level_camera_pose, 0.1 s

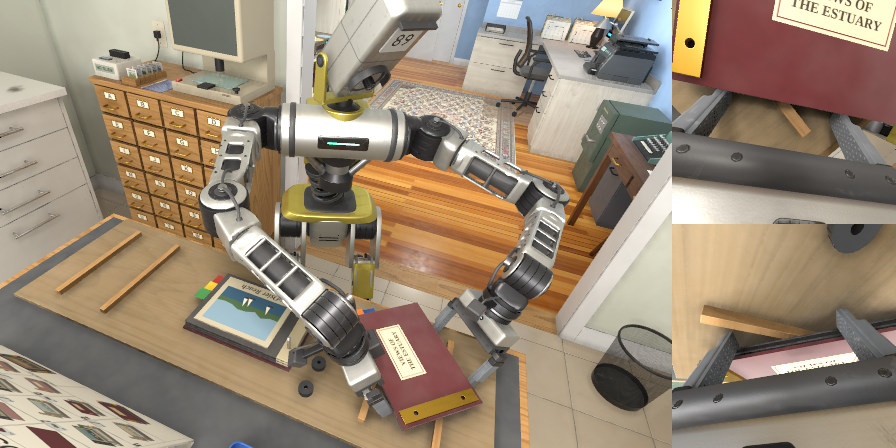R 116 602 370, 41 90 14, -32 0 95, 110. L 276 602 426, -41 90 -14, -33 0 95, 110. Base. Camera 626, 5 59 80, 100 -9 0
R529651343541590514468500595110 L569651356459590486467500595110 B500500500

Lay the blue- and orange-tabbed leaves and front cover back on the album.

R530650343542590514467500594110 L568650356459590486468500595110
